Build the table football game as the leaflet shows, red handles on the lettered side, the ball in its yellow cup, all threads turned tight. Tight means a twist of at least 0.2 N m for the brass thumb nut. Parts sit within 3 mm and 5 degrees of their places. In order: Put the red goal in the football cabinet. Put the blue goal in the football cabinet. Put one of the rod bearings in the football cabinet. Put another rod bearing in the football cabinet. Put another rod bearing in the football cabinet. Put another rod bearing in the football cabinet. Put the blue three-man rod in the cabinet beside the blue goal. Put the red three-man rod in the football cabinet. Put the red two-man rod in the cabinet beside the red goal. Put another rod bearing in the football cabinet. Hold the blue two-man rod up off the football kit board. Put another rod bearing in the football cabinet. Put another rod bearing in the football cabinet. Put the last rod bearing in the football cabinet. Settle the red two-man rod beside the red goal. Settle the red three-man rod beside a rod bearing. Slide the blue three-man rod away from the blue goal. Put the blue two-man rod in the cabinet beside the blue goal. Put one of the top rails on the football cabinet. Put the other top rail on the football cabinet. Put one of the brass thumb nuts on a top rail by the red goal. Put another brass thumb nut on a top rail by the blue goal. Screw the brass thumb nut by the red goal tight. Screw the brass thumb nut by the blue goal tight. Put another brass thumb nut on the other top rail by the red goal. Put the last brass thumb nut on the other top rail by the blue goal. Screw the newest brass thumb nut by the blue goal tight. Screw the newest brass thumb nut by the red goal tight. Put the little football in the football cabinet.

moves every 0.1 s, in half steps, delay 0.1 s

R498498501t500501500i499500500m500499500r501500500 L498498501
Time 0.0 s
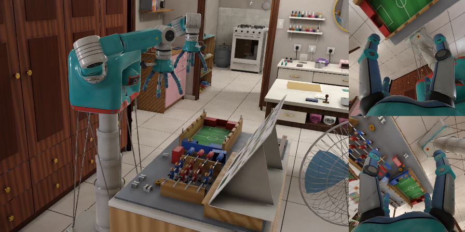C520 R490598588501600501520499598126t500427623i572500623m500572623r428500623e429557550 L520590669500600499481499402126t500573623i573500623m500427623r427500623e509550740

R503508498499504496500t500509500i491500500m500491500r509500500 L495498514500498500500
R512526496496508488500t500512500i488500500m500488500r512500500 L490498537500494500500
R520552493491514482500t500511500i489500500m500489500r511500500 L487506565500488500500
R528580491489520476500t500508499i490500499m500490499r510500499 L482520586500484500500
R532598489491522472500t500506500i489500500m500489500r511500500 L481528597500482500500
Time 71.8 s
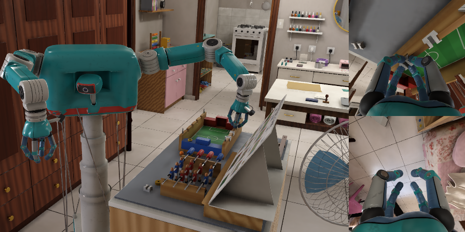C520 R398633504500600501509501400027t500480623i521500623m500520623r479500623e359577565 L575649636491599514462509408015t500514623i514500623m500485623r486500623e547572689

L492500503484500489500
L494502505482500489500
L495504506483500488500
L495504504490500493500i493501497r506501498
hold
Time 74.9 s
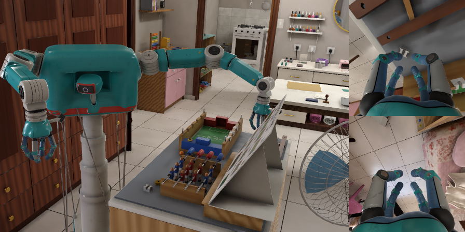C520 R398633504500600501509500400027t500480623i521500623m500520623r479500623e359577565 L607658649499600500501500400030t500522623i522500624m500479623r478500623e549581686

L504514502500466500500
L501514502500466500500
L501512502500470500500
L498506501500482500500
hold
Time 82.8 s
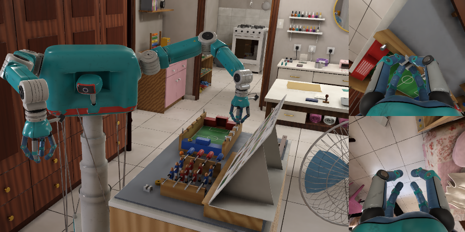C520 R398633504500600501509500400027t500480623i521500623m500520623r479500623e359578565 L581650652501600501593499462015t500515623i514500623m500487623r485500623e542566706

Lt500504500i504500500m500497500r496500500
Lm500496500
Li503500500m500497500r497500500
hold
R498494501 L500494500r498500500
R498478501 L500476500
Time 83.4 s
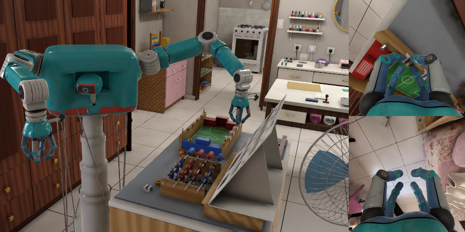C520 R398633504500600501509500400027t500480623i521500623m500520623r479500623e359578565 L581650652501600501593499462023t500519623i518500623m500482623r482500622e542566706

R498460504500502500500 L500456500i501500500m500498500
R492458519500506500500 L500440503498502501500t500501500i501500500
R485468536500514500500 L500434503i501500500
R475486554498520501500 L498444501r500500501
R471498564498524501500e410452503 L498456501501498502500t500501501
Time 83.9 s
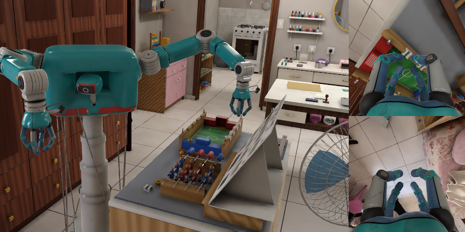C520 R396625509500600500501500400027t500480623i521500623m500520623r479500623e347568564 L581637652501600500592499461026t500520623i520500623m500481623r480500622e540563709

R468508574500528500500 L501470502
R467516582499532498500 L501484502
R469520578500524500500
R476518558502504499500
R486514535502484499500
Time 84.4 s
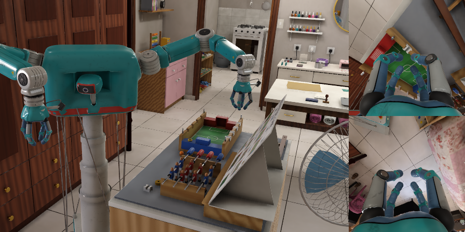C520 R388629528500600499479499402027t500480623i521500623m500520623r479500623e327561567 L581632652500600500593500462027t500521623i520500623m500480623r480500623e540563709

R493510518501472502500
R496508508501468502500e497502500
R498506504502466499500e500502500 Le502506503
R500502503500472500500
R501500502500486500500
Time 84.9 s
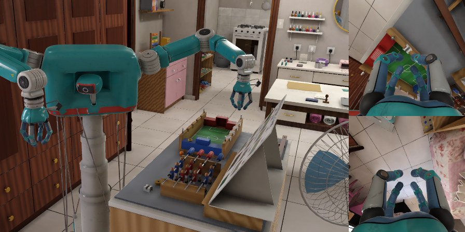C520 R386632532500600500502500400027t500480623i521500623m500520623r479500623e325561567 L581632652500600501593500462027t500521623i520500623m500480623r480500623e540563710

hold
hold
R498496501
hold
hold
hold
R498496501
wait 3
B498500494
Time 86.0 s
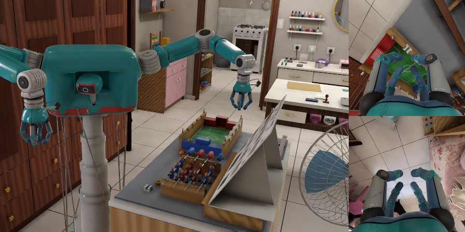C520 R386632532500600500509500400027t500480623i521500623m500520623r479500623e325561567 L581632652500600501593500462027t500521623i520500623m500480623r480500623e540564710

B496500482
L498496501 B493500466
R495496504 L497496500 B489499452
B486498442
L499498498 B484497431
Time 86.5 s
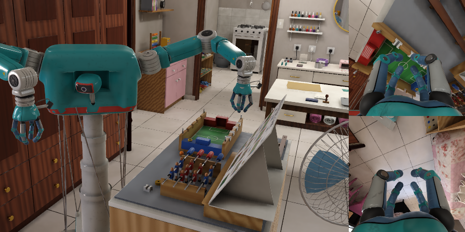C520 R375632537500600500500500400027t500480623i521500623m500520623r479500623e317561577 L579632641500600500589500455027t500521623i520500623m500480623r480500623e543564701

R498498501 L499498498498502501500 B483496422
B483495415
L500498500500500500500 B483493412
B483491411
B484490415
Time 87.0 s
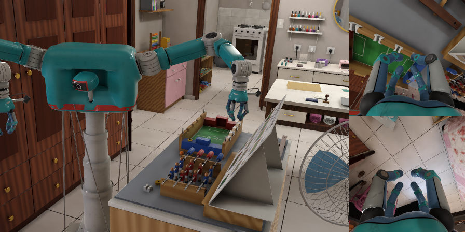C520 R346632555500600500478500402027t500480623i521500623m500520623r479500623e298561607 L568632610500600500577500436027t500521623i520500623m500480623r480500623e547564678

B485488424
B487486438
L501498502 B490484453
L501498502 B493482471
R500500497 L501498502
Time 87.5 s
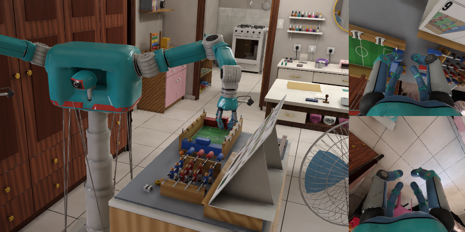C520 R324632573500600500460500408027t500480623i521500623m500520623r479500623e288561633 L553632584500600500563500422027t500521623i520500623m500480623r480500623e545564654

R503498500 L504498505
hold
hold
R500498500
hold
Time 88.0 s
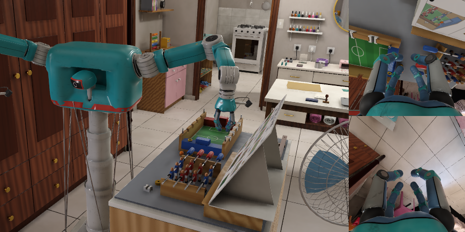C520 R322632575500600500458500409027t500480623i521500623m500520623r479500623e287561636 L552632581500600500561500421027t500521623i520500623m500480623r480500623e545564652

hold
hold
hold
B500500500
B506500500
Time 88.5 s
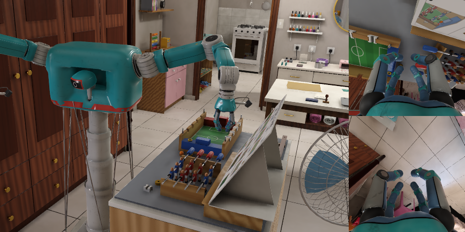C520 R322632575500600500458500409027t500480623i521500623m500520623r479500623e287561636 L551632581500600500561500421027t500521623i520500623m500480623r480500623e545564651

B517500500
B530500502
B542501509
B551501509
B555502508
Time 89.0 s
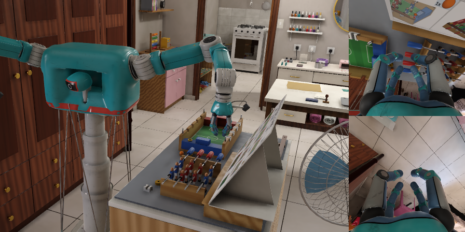C520 R317632564500600500456500410027t500480623i521500623m500520623r479500623e283561626 L546632565500600500559500419027t500521623i520500623m500480623r480500623e541564636

B555502507
B551502505
B541502503
B528502503
hold
